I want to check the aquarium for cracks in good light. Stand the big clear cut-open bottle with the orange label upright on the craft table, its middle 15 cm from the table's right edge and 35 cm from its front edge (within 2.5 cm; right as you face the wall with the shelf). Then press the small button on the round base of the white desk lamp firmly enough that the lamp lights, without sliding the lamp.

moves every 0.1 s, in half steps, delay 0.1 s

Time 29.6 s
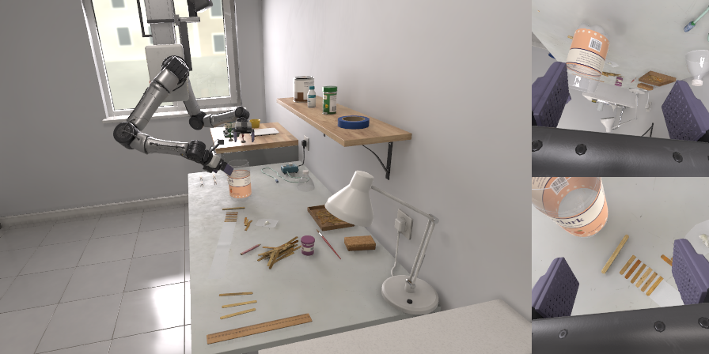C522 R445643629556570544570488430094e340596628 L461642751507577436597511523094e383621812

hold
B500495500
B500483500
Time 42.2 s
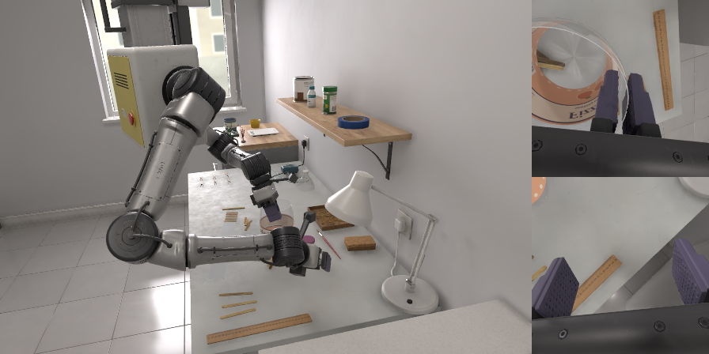C522 R525643441536570562591488461094e430596399 L503636490533591475482480404009e453601573

B485461512
B486466511
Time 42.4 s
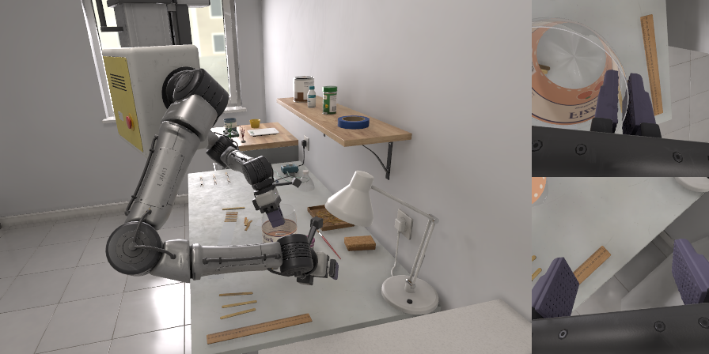C522 R528643434534570562592488463094e434596390 L505636482534591476484480403009e454601565

B487470509
B488475508
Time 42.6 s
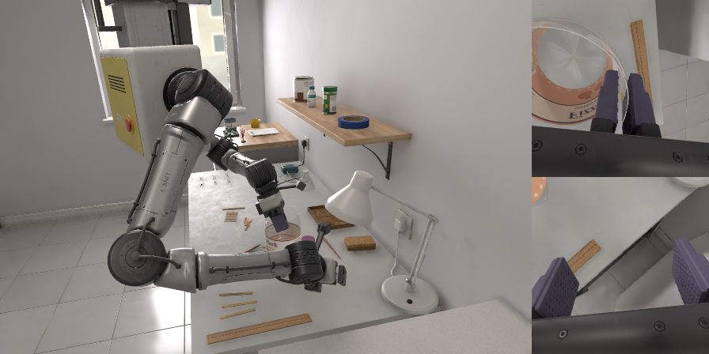C522 R531643428533570563593488465094e437596383 L507636476534591476485480403009e454601558

B490480507
B493484505
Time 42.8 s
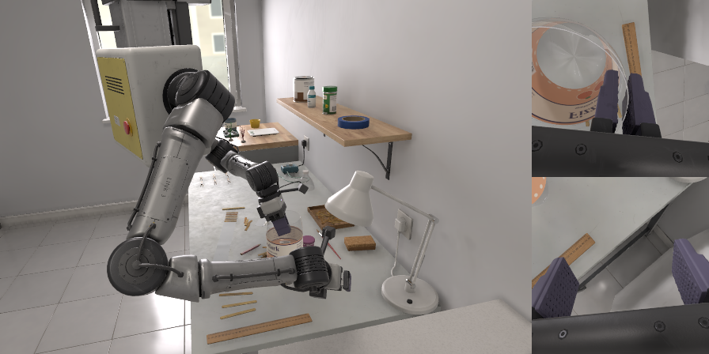C522 R533643424533570563593488466094e439596378 L508636471534591477486480403009e454601554

B495488503
B497494502
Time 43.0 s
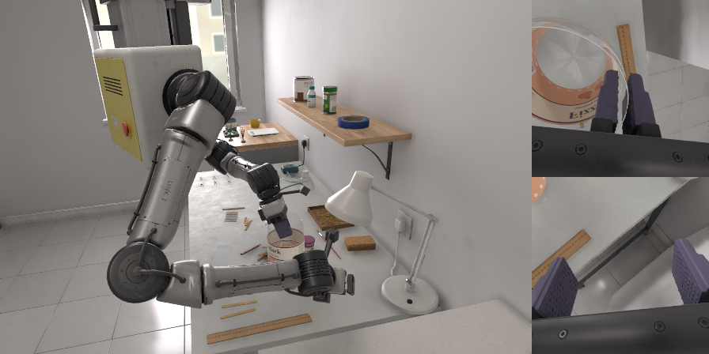C522 R534643421532570563593488466094e440596375 L509636469535591477487480403009e455601551

hold
hold
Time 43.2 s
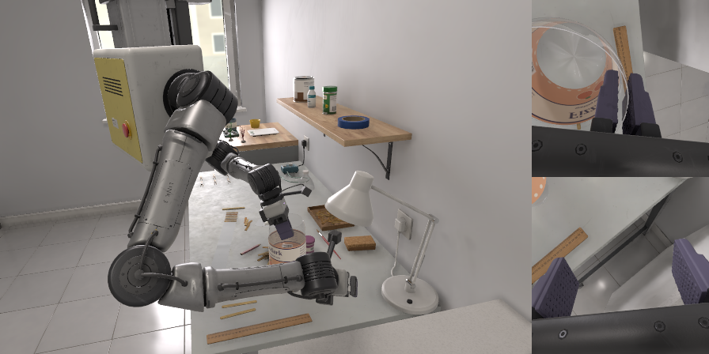C522 R534643420532570563593488466094e440596375 L509636468535591477487480403009e455601550

hold
hold
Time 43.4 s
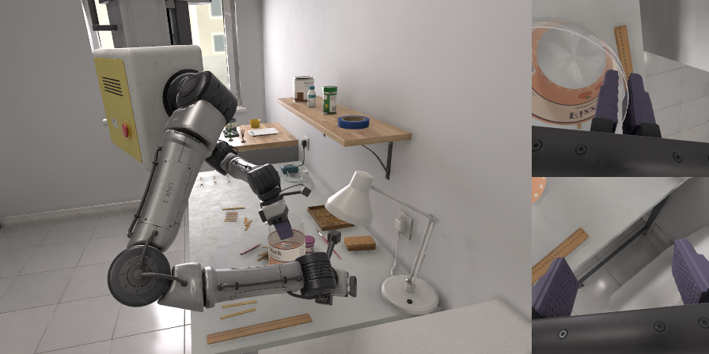C522 R534643421532570564593488466094e440596375 L509636468535591477487481403009e455601551

hold
hold
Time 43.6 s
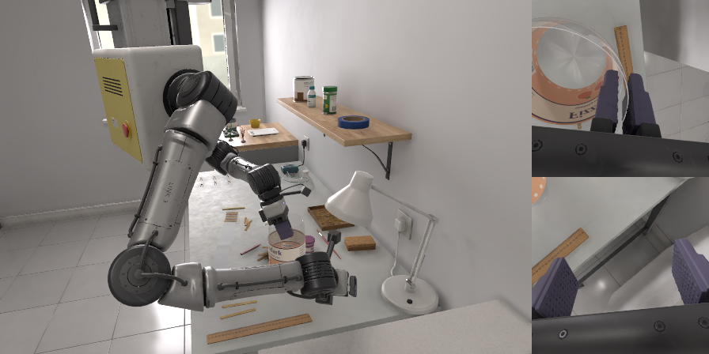C522 R534643421532570563593488466094e440596375 L509636468535591477487480403009e455601551

L510516495
L522532487502500501500
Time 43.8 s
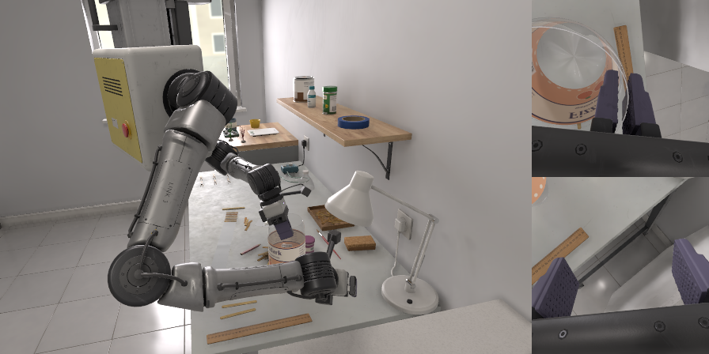C522 R534643421532570564593488466094e440596375 L509636468535591477487480403009e455601550

L533548478504502501500
L540558476504502501500
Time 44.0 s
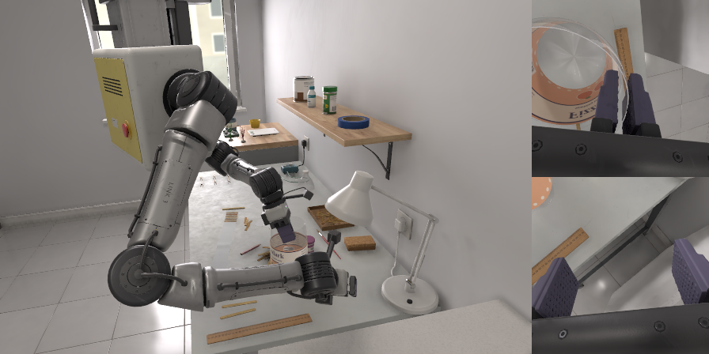C522 R534643421532570563593488466094e440596375 L512641466534591478487481403009e456601546

L535556481
L524546487
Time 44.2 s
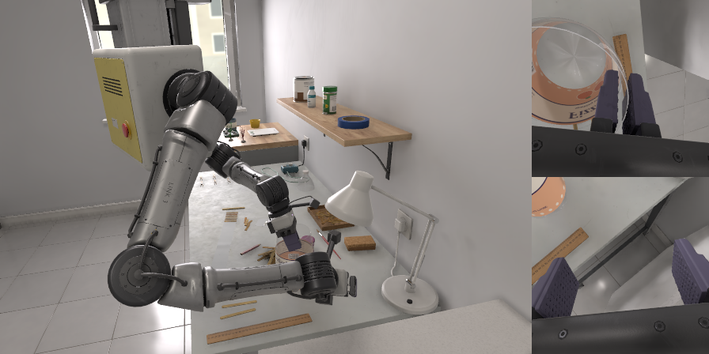C522 R534643420532570563593488466094e440596375 L517648464533592479487482402009e457601541

L513534494
L505520498
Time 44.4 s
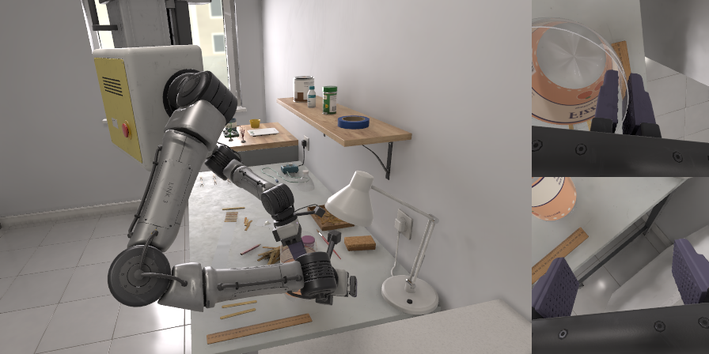C522 R534643420532570563593488466094e440596375 L519651463533592479487482402009e457602540

L500510500
hold
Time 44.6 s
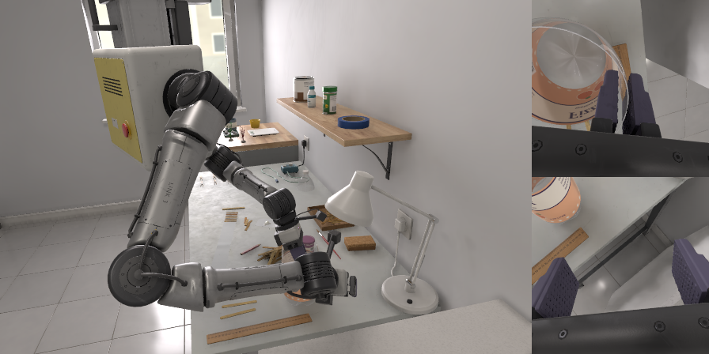C522 R534643421532570563593488466094e440596375 L519654462533592479487482402009e456602538

hold
L500500500
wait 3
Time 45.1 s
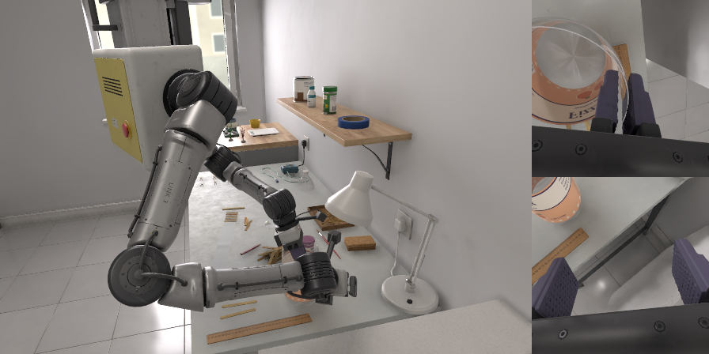C522 R534643421532570563593488466094e440596375 L519654462534592479487483402009e456602538

R509506505500506500460 L500500500500500500540
R520514509501514503460 L500500500500500500540
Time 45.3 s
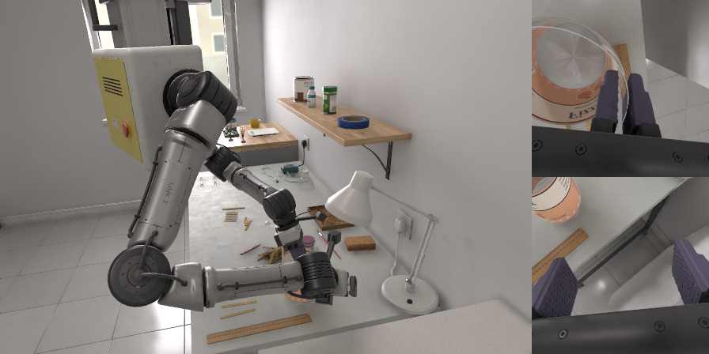C522 R535644421533570563593488465094e440596376 L519654462534592479487483402009e456602538

R533524516501524504460 L499500502500500500540
R544532520501532504500 L500500500500500500540
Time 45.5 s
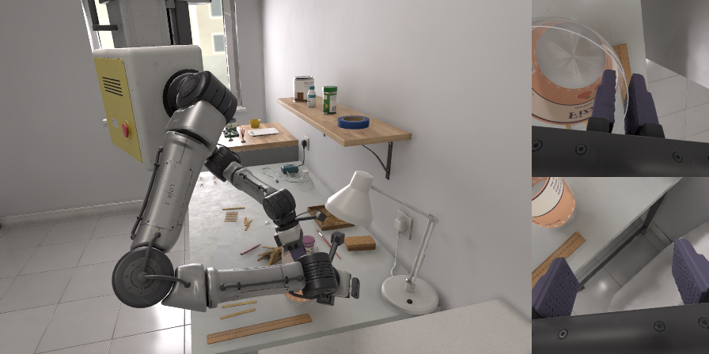C522 R538646422537571560590489457094e442600379 L519654462534592479487483402022e456602538

R549536522501534504500 L500500500500500500540
R549538522500536506460 L499496502500500500540
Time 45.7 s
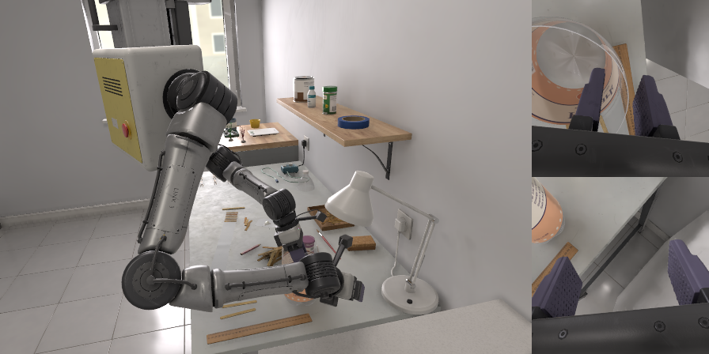C522 R542649424542571557585491449082e443602381 L519654462534592479487483402036e456602538

R549538522500538506460 L494482504500500500540
R549538522500538506460 L487466508500500500540
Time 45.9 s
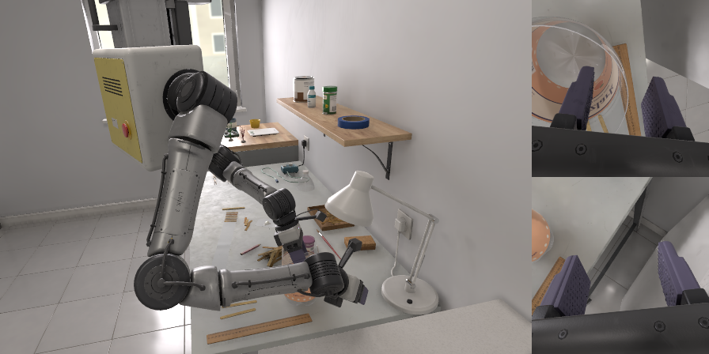C522 R549654427549572549576493435059e446610391 L519652463534592479487483402058e456602539

R551538523502536507460 L478452513500500500536
R553538523502536505460 L473446522
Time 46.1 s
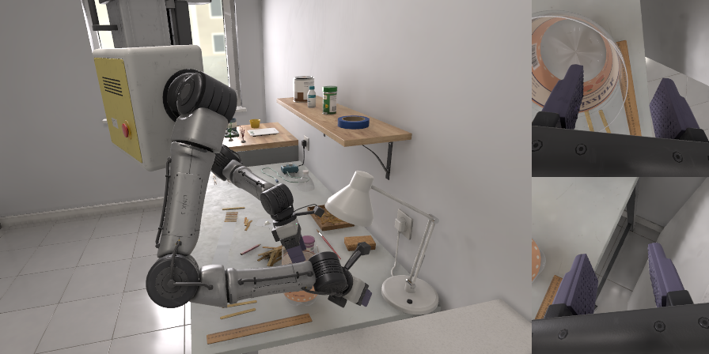C522 R554658429553573543566496425043e449615399 L516647464534592479487483402076e456602542

R558540527501536504460 L460454547
R564542536500536506466 L446468572e473502582
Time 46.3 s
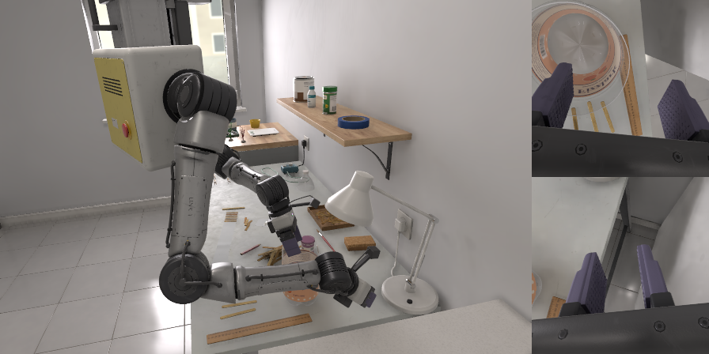C522 R560663432557574536556497417025e453620409 L512642468534592479487482402094e454602548

R572542543500536506500 L440478585e462500593
R581542546500534506500e571526627 L439482587e457500591
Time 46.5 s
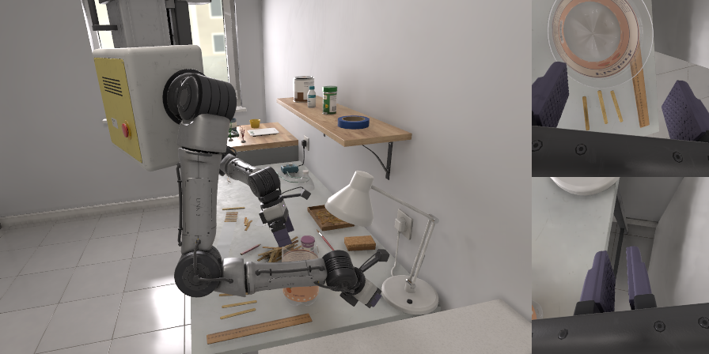C522 R568667437559575528544499410007e459623420 L506639477534592479487483402094e450602558

R586540546499530504500e582518640 L441484583
R584538551499524504500e587502631 L447486577
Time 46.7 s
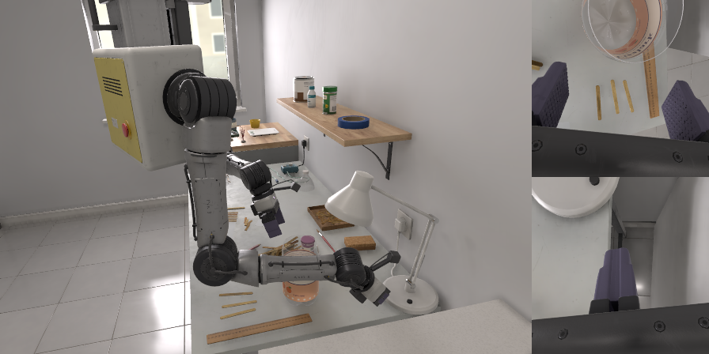C522 R577672442561576522534500406000e468625435 L499637486534592479487483402094e445602567

R580534550499518504500e589488615 L460490558
R572528547499514502500e582482585 L474494537
